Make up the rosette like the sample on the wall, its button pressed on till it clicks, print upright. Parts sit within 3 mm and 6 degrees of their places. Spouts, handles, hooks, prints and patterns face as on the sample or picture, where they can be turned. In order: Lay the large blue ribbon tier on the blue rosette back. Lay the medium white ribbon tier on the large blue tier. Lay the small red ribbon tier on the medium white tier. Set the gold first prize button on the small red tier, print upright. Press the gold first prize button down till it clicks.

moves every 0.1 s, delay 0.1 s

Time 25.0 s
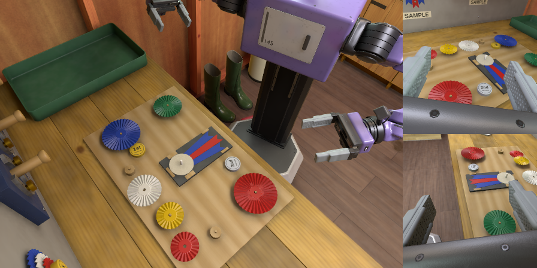C555 R473643459546532417418480447094e499662560 L560647348402515491492506599094e687648393

hold
R500500498501500498500 L500500500498500499500
R501501495504501496500 L500501500494501498500
R503502487509502490500 L499503502486502494500
R506504477516503484500 L498506503476504490500
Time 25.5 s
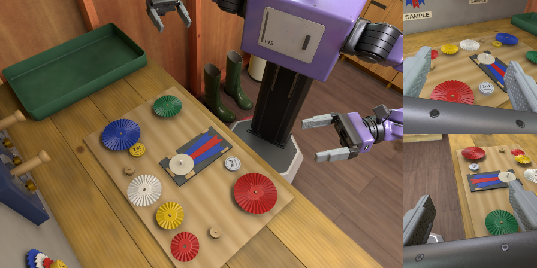C555 R474643457547533418416487447094e497661560 L560648349402517491493514599094e687648393

R509506468523505478500 L498509504466506485500
R511508461530508474496 L497511504458509482497
R514509458533512473500 L497511505454512480500
R517510458535515474500e456466475 L498511505453515479500
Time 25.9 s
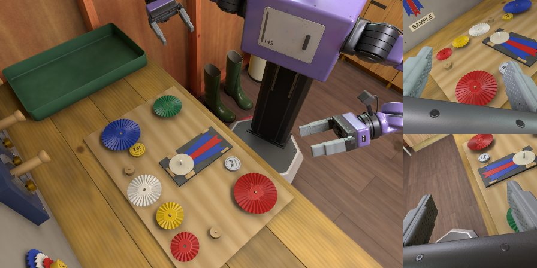C555 R477646444552544427415529457090e482651555 L559651350406532489510558581091e687645391

R519511460536517477500 L498511505453517478500
R519512462536519479500 L498511505454519478497
R519513464535523481500 L498512505455521477500
R518514466534526484496 L498512505456523477500
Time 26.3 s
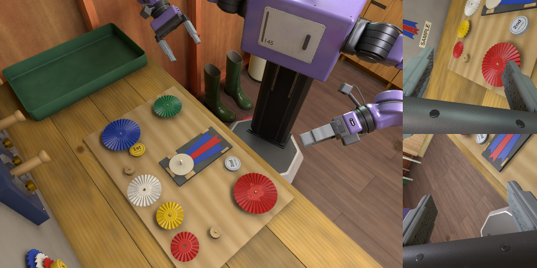C555 R484650430551560438423563498090e467641544 L558655352414548486543585530088e684640387

R518515469533528487500 L499512506457525476500
R517516472531530489497 L499511506459526476500
R515517474529533491500 L499510505461528476500
R512517476527536492500 L499510505462530476497
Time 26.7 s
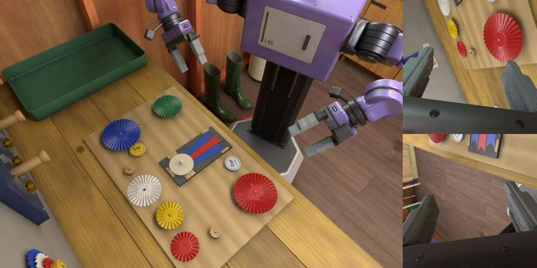C555 R490656420541575449442565549085e457635529 L558660354425564482566569469088e680633382

R509518478524538494500 L499510505463532475500
R506518480522539496500 L499511506465534474497
R503518482519541498497e490489459 L499511506467535474500
R500518484516543499496e493490460 L499511506469537474500
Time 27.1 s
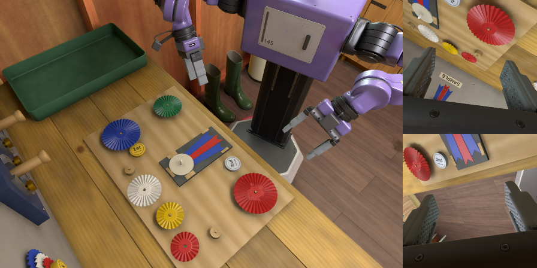C555 R492662413526586456473550582082e453631517 L557663356437575479560529425083e676626378

R496517486512544500500e495492466 L500510505471538473500
R493516487508545501500e497492468 L500509505473539473500
R490513489505542502500 L500509506475540473500
R489511491502538503500 L499510506477541472497
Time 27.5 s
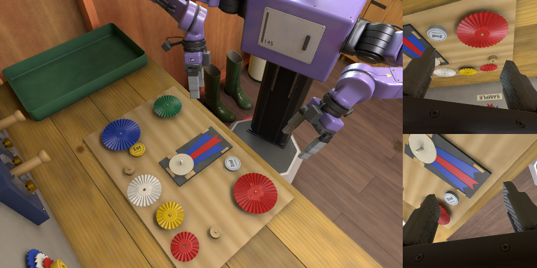C555 R490668407500592462527537589081e450627502 L557667358455586476512479403083e666615373

R490507494500529503500 L500509505480539474500
R492505497499520502500 L500508505483535476500
R495502499499511501500 L500505504488528482500
L500503503492519487500
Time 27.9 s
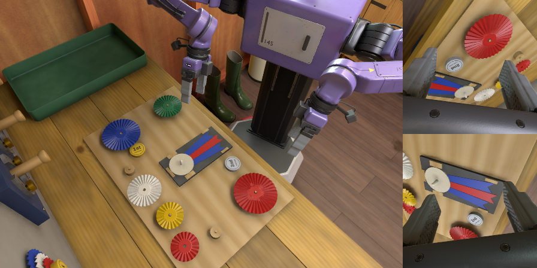C555 R487671405486592464551538577081e450625497 L557670360470591472461462416080e657608371

L500502501496510493500
hold
hold
hold
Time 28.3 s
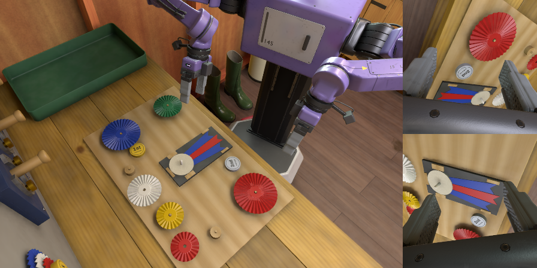C555 R487671405486592464551538577081e450625497 L557671360473592472451462422080e655606370

B501500499
B509500491
B522500478
B536499463
L495502496 B548498451
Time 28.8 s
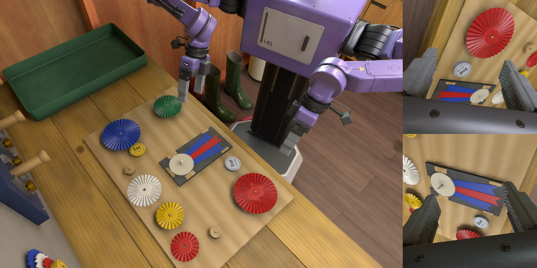C555 R481670405484592464554539575081e447625497 L550670357471592472449461424080e644606360

L495502498501501499500 B556497443
R497501500 B561497440
B560497440
B556497444
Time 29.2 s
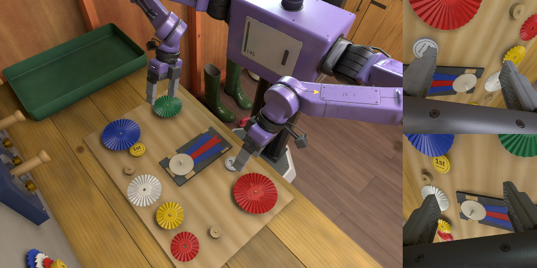C555 R455671404479592467566538565081e437625501 L514671344468592479436462434080e607606331

B548498451
B537498463
B524499477
R504498501 L504498501 B510499492
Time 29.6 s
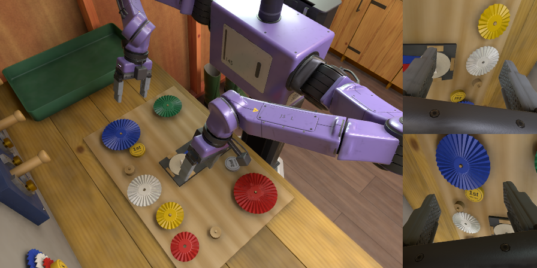C555 R434671406475592471575538555081e431625505 L485671340466592484427463443080e579606316

hold
hold
hold
hold
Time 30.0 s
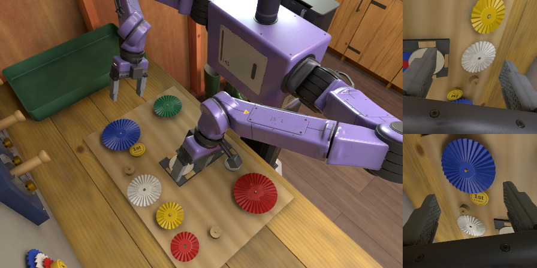C555 R435670406474592471574538555081e431625504 L485670339465592483427462443080e580607316

L497501500 B500500500
R498500500501500499500 L496500503500500499500
R497499501502500499497 L492499508501500498497
R491500501504500497500 L479500517502500496500
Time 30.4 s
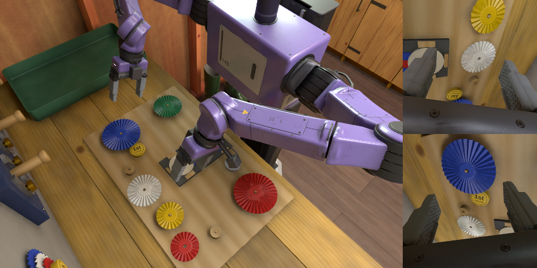C555 R434671406475592471575538555081e431625504 L484671339465592483427462443080e579606316

R485501501506500495500 L465501525504500493497
R479503501508500492500 L452503534505500490500e430481518
R476506502509500491496 L444505541506500489500e420488524
R474512502510500491500 L441512545506500488500e416498530
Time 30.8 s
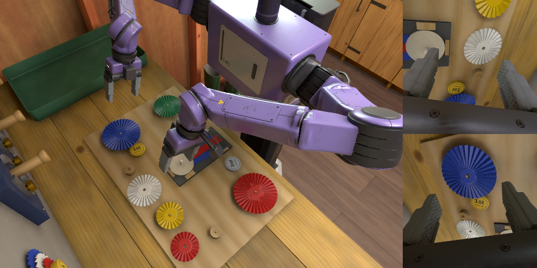C555 R428671407482596479577528558074e430624501 L471671349475596487424472442076e555598322

R474520502510500492500 L440520546506500488496e417509535
R475531502510501492500 L441531546506500488500e419523538
R475540502510501492497 L442540544506500489500e425534541
R478547502509500492500 L449548539506500491500e436542539
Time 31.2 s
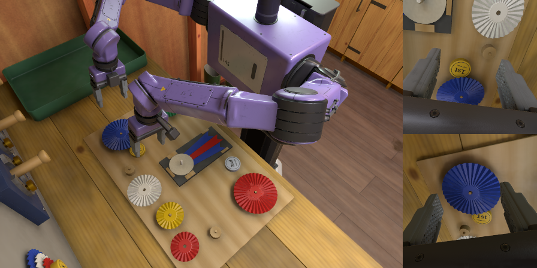C555 R419679407492599491579511560071e428626495 L450679366491599494421489440072e525605336

R483549501507500494500 L459550532505500493500e449545536
R490543500505500496500 L473544521503500496500
R495535500 L485536511502500498500
R498523500 L494524503
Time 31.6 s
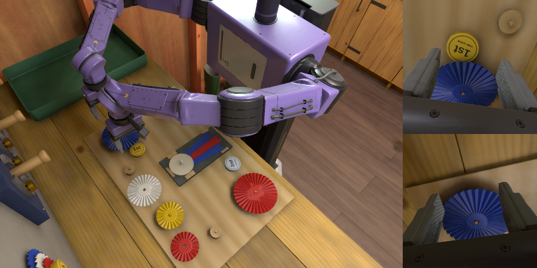C555 R413696408500600500580500560071e426631490 L436696377500600500420500439072e511618348

R500514500 L499515500
R500506500 L500507499
hold
hold
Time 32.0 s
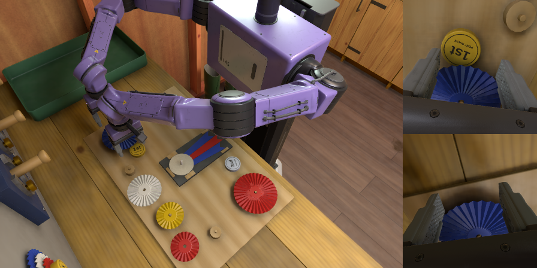C555 R413701408500600500580500560071e426632490 L436701377500600500420500440072e510621348

hold
R500503500 L500503500
R500506500 L500506500
R500509500 L500508500
R500508499500500500496 L500507500499500500495
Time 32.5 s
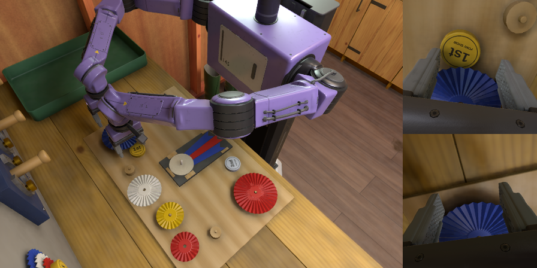C555 R413702408500600500580500560071e426633490 L436702377500600500420500440072e510621348

R502505497 L498505502
R504502495 L497502504
R504500496 L497500504
hold
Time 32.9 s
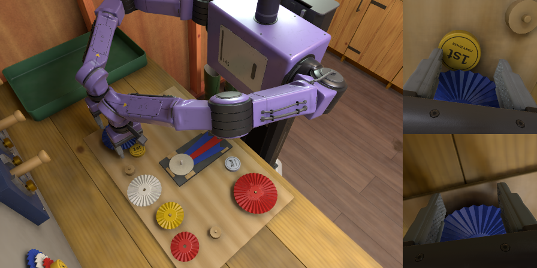C555 R413704407500600500580500560067e426634488 L435704378500600499420500439067e509622350

hold
R500500500500500500495 L500500500500500500495
hold
R501499499
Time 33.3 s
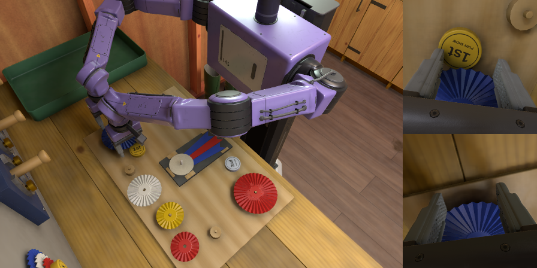C555 R413704407500600500580500560063e426634488 L435704378500600499420500440062e509622350

R501497499 L500498501
R501494499 L500494501
R501489500 L500489501
R501485500 L500485501
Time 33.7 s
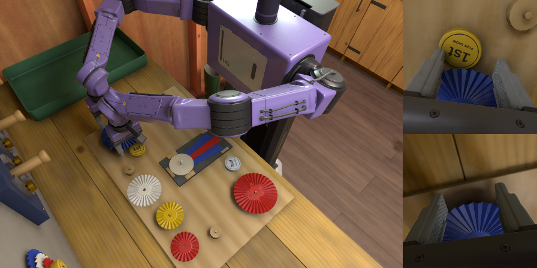C555 R413703407500600500580500560062e426633488 L435703378501600499420500440062e509621350

R501484500 L500483501
R501486500 L500485501e503496497
R501490499 L499490500e502499497
Le501501498
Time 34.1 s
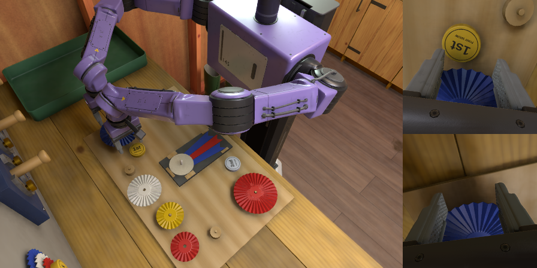C555 R413698407500600500580500560062e426631489 L435698378500600499420500440062e510619349

hold
L500500501
hold
R502499499 L501499501
R506494497 L504494499
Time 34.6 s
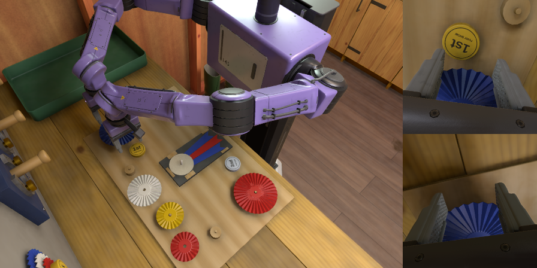C555 R413697407500600500580500560062e426631489 L435697378501600499420500440062e510619349

R512489494 L510489496
R524484487 L522484489
R537483480 L535483483
R550488473 L548487475
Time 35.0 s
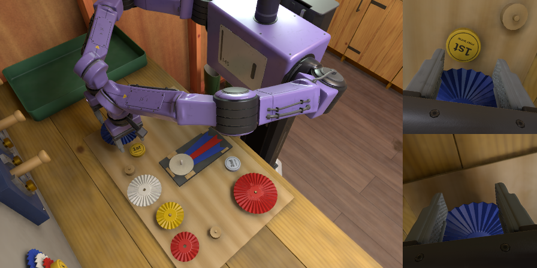C555 R417694405500600500580500560062e426629488 L438694377501600499420500440062e512616346

R559494468 L557494471e546480459
R564498466 L561498470e551485458
R565499466 L562500469e555489461
R566499466 L562499470e557491466
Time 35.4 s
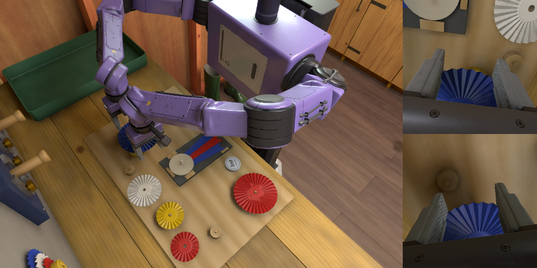C555 R435691395499600501580500560062e426628477 L456691366500600499420499440062e527608332

R565500467 L562499471e559495470
R560499469499498499500 L557499473
R551499473 L549500477
R537499480 L535500484
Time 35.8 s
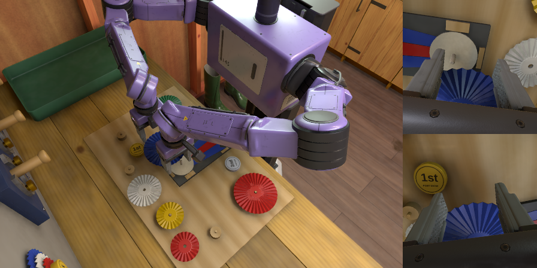C555 R459691382499600501580500560062e429628457 L480691353500600499420499440062e553606319

R524500488 L521500491501500500500
R512500494 L510500496
R505500498
hold
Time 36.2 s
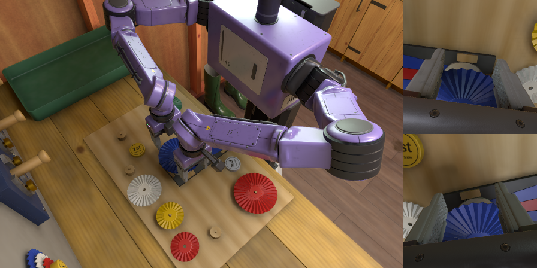C555 R467691378499600501580500560062e431628453 L488691349500600499420500440062e559606317

hold
R502505499 L500505500
R502511499 L500510500
R502516499 L500516500
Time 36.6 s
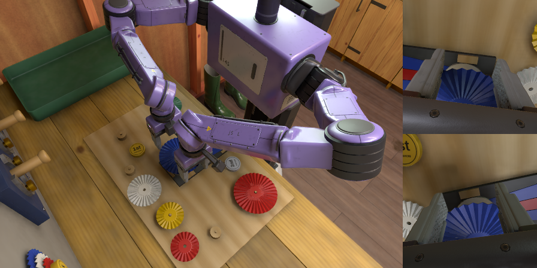C555 R467692378500600500580500560062e431629453 L488692349500600499420500440062e559607317

R501517499 L500517501
R501514499 L500514501e496508497
R501510500 L500510501e497506498
R501507500 L500507501e498506498
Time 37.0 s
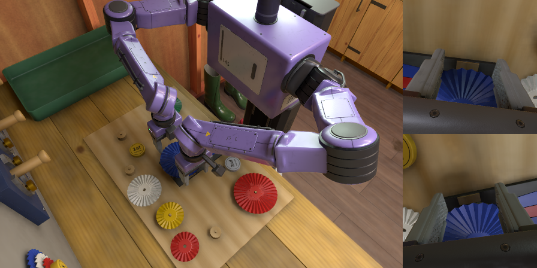C555 R467697378500600500580500560062e431632452 L488697349500600500420500440062e557609316

R501506500 L499506501
R501506499 L499506501
R501508499 L499507501
R501510499 L500510501
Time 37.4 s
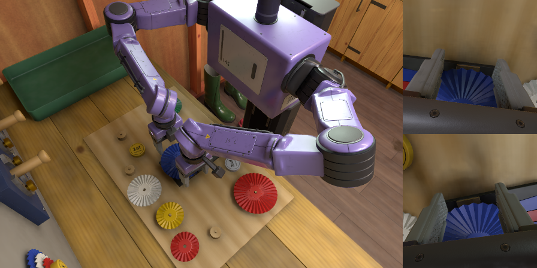C555 R467700378500600500580500560062e431633452 L488700349500600500420500440062e557610315

R502513499 L500513501
R501512499 L499512500
R501510500 L499510501
R501506500 L499506501
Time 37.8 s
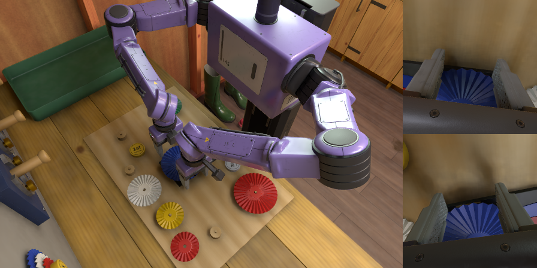C555 R467704377500600500580500560062e431635452 L488704349500600500420500440062e555612315

hold
R501501499
hold
L500500501
hold
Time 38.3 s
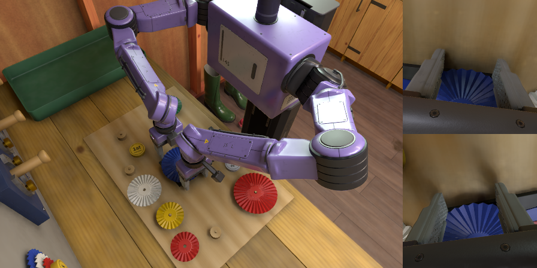C555 R467705378500600500580500560062e431636452 L488705349500600500420500440062e555612315

R499499502 L501500499
R498498503 L502498497
R498493503 L502493497
R498486502 L501486498
R497476499 L499476498e508492502
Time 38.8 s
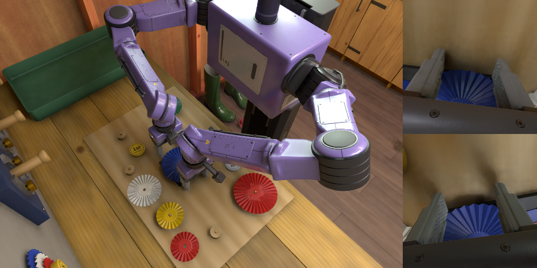C555 R467704378500600500579500561062e430635453 L489704348500600500420500440062e557611315

R494469496 L495470496e507490503
R486474487 L485474490500499500500e499493503
R476483478500499500497 L474484483500498500497e487497504
R463494467500497500500 L461494474500497499500e475503505
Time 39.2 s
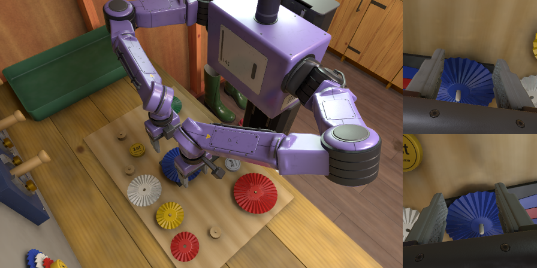C555 R463694376500600500579500561060e431630452 L486694346500600500421500439061e557608316

R454499459500497500500 L451499468500497500500e468508506
R451501457500497500500 L448500466500497500500e465511507
R454502459500497500500 L452501468500497501500e465513508
R464507468 L463507475e471514507
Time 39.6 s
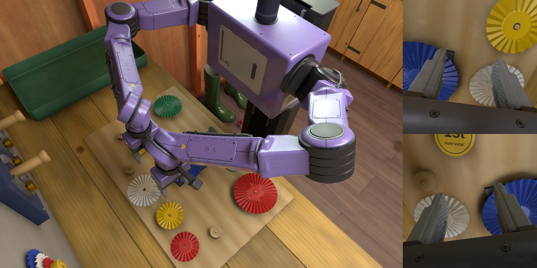C555 R447694362501600501577499564059e435630443 L469693335501600500423501436059e545612319

R475514478499498501497 L474514483499498501497e478515505
R486521488 L486522490
R494526495 L493525496
R498523499 L498522499
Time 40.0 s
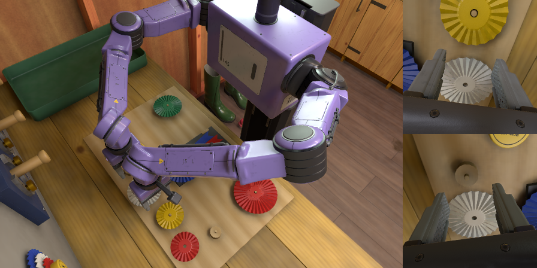C555 R439699355501600501576499565056e438634438 L460699330501600500424500434059e538617320

R500516500 L500516500
R500508500
hold
hold
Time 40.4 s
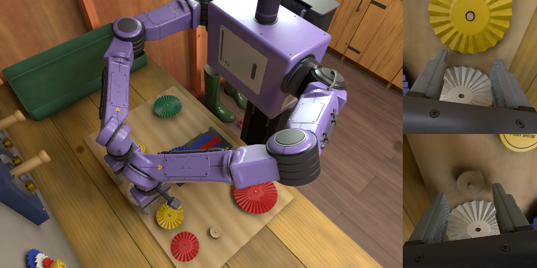C555 R438704354500600500576500566056e438636437 L460704329500600499424500435056e537619320

L500500500
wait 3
R500503500 L500503501
R500506500 L501506501501500500500
R500508500 L501508501
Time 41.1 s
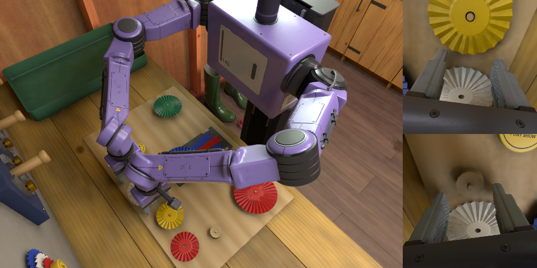C555 R438705354500600500576500565056e439637437 L460705330500600500424500434056e537619320

R500507500500500500497 L500507500500500500497
R502504498 L498505502
R504502496 L496502504
L497500504
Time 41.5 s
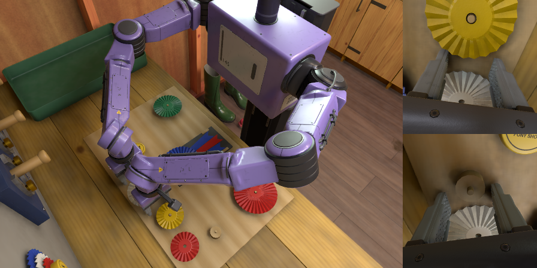C555 R439707354500600500576500565053e439638437 L459707330500600500424500435053e536620321

hold
L500500501
R500499500500500500495 L500500501500500500495
hold
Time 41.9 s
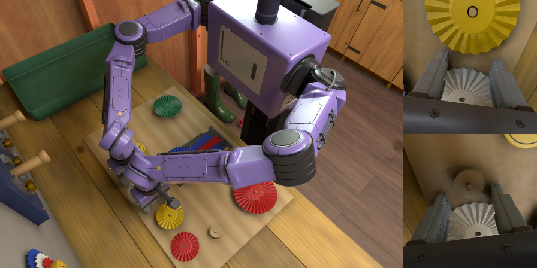C555 R439707353500600500576500565053e439638436 L459707331500600500424500434053e536620321

hold
R501500499
R501499499
R501496499 L499496500
R501491500 L499491501
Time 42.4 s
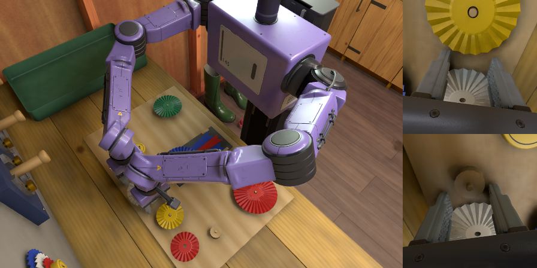C555 R439707353500600500576500565048e439638436 L459707331500600500425500434049e536620321

R501483500 L499483501
R501477500 L500477501
R501474500 L500474501e506492499
R501477499 L500477501e506493499
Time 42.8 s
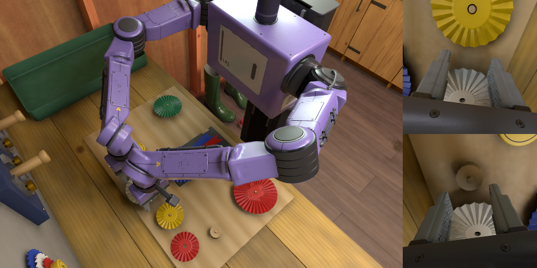C555 R439700353500600500576500565048e439634437 L459700331500600499424500434049e537616321

R501485499 L499484500
R501493499
hold
L499499501
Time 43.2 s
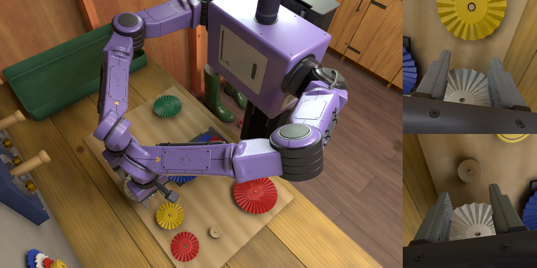C555 R439696353500600500576500565048e439632437 L459696331500600499424500435048e538615321

hold
R502499500 L500499502
R505497503 L503497504
R511494507 L509494508
R522492515 L520491517501501500500
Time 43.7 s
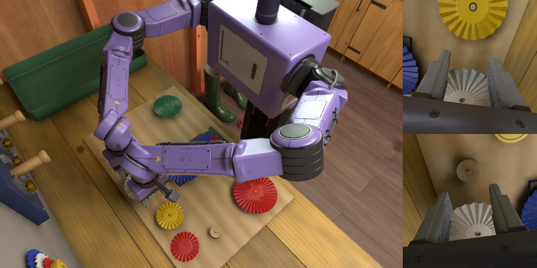C555 R440696354500600500576500565048e439632437 L460696331500600499424500434048e538615321

R534491525500501500500 L531491525
R546493534500502500500 L542493534501502500500e532486492
R552496539500502499500 L549497539500503501500e533488492
R552500539500502499500 L548500539e531490494
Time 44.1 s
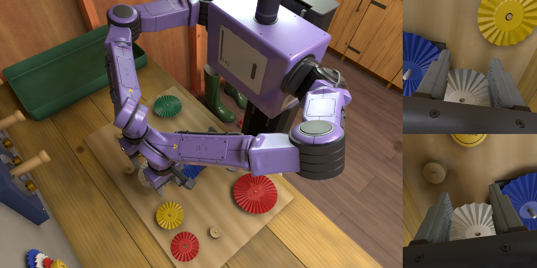C555 R452693363499600500577501564048e435629443 L471693340500600499423500436048e546610319

R546503534500502499500 L542502535501502500500e525492496
R534506525 L530505526
R522507515 L519507517
R511507507 L509507509501501500500
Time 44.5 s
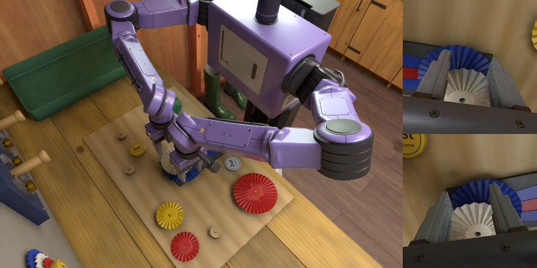C555 R467695375499600500579500562048e432630450 L486695351500600499422500438048e555607317

R505505503 L503505504
R502503500
L500501501
hold
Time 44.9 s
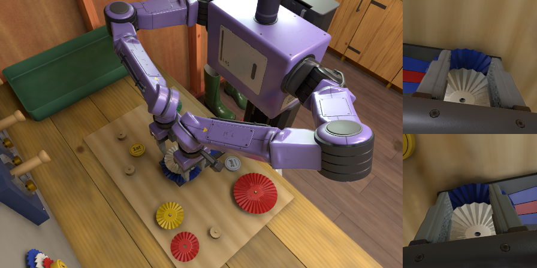C555 R468696375500600501579500562048e432631450 L487696352500600500422500438048e556607317

hold
R501502499 L500502500
R501504499 L500505500
R501506499 L499506500
R501507499 L499506501
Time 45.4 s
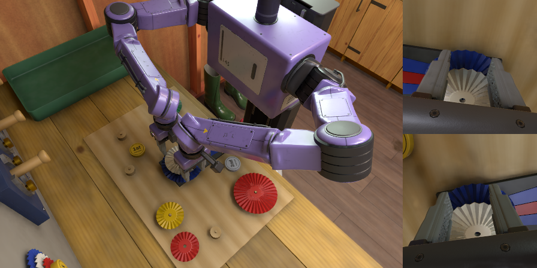C555 R469697375500600501578500562048e432631450 L487697352500600500422500438048e555608317

R501507499 L499506501
R501506500 L499506501
R501507500 L499507501
R501511499 L500510501
